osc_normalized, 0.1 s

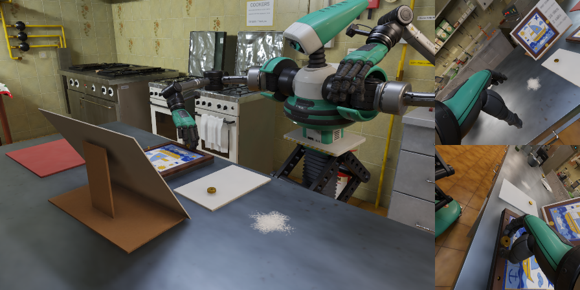R 517 -196 50, 0 2 -100, 3 100 2, 34, tips 15 23 124, 24 71 125, 6 71 125, -10 40 66, -22 39 59. L 379 366 307, 16 0 -99, -99 0 -16, 96, tips 15 12 123, 21 -106 124, 4 -106 125, -13 -107 122, -28 -104 102. Base. Camera 1090 847 468, -53 -78 -34, -83 56 -1

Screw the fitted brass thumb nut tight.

[0.000, 0.000, 0.000, 0.005, 0.001, 0.300, 0.29, 0.000, 0.000, 0.000, 0.000, 0.000, 0.000, 0.000, 0.000, 0.000, 0.000, 0.000, 0.000, 0.000, 0.000, 0.000, 0.000, 0.000, 0.000, 0.000, 0.000, 0.000, -1.00, 0.000, 0.000, 0.000, 0.000, 0.000, 0.000, 0.000, 0.000, 0.000, 0.000, 0.000, 0.000, 0.000, 0.000, 0.000, 0.000, 0.000, 0.000]
